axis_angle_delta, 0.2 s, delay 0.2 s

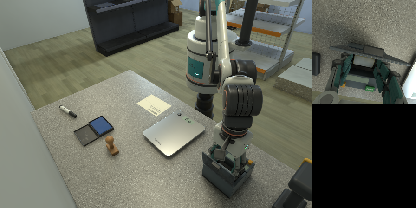R 643 571 85, 0 0 -100, 0 -100 0, 62. Camera 1007 738 625, -47 -63 -62, -77 63 -7

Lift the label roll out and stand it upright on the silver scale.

position: 0.0 0.0 -1.9
